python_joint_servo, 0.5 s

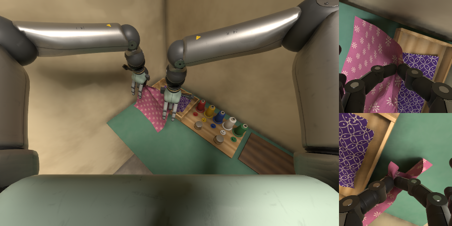R joints 111 14 -113 105 -64 9 10, 501 -7 970, 11 7 -99, -98 17 -9, 0, tips 0 -10 144, 23 77 145, 0 5 144, -23 77 145. L joints 107 26 -112 91 -71 -4 -53, 648 157 987, 33 6 -94, 84 -47 26, 0, tips 0 11 143, 23 -78 145, 0 -4 145, -23 -78 145. Torso joints 743. Base. Head 0 56. Camera 124 1 1459, 56 0 -83, 0 -100 0
right.servo_j([1.934, 0.240, -1.966, 1.833, -1.113, 0.151, 0.183])
right.gripper.move(0.000)
right.move_thumb(0.000, -0.010, 0.144)
right.move_index(0.023, 0.077, 0.145)
right.move_middle(0.000, 0.005, 0.144)
right.move_ring(-0.023, 0.077, 0.145)
left.servo_j([1.863, 0.454, -1.950, 1.585, -1.231, -0.072, -0.934])
left.gripper.move(0.000)
left.move_thumb(0.000, 0.011, 0.143)
left.move_index(0.023, -0.078, 0.145)
left.move_middle(0.000, -0.004, 0.145)
left.move_ring(-0.023, -0.078, 0.145)
torso.move(0.743)
base.move(0.000, 0.000, 0.000)
head.move(0.001, 0.977)

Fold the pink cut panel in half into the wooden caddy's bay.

right.servo_j([2.038, 0.332, -1.893, 1.879, -1.172, 0.182, 0.275])
right.move_thumb(0.000, 0.001, 0.138)
right.move_middle(0.000, -0.012, 0.136)
right.move_ring(-0.023, 0.078, 0.144)
left.servo_j([1.969, 0.403, -1.982, 1.596, -1.204, -0.093, -1.174])
left.move_thumb(0.000, 0.000, 0.138)
left.move_index(0.023, -0.078, 0.146)
left.move_middle(0.000, 0.013, 0.135)
